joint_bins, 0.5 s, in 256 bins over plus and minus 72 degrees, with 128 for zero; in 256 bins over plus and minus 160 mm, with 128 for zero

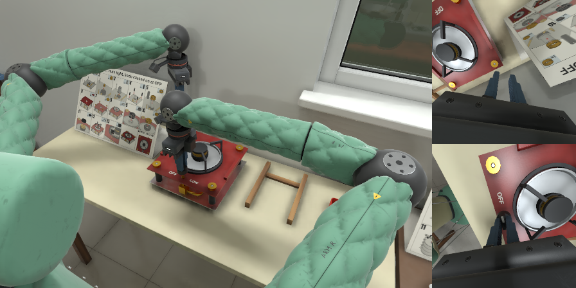R joints 102 10 -89 113 -79 88 0, 537 196 140, 0 0 -100, 98 22 0, 11. L joints 104 62 -86 107 101 -103 19, 717 383 231, 0 0 -100, 46 89 0, 22. Torso joints 461. Base. Camera 121 -279 731, 60 49 -63, 64 -76 2

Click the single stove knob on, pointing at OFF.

128 128 126 128 127 127 129 16 128 128 128 128 128 128 128 51 128 128 128 128
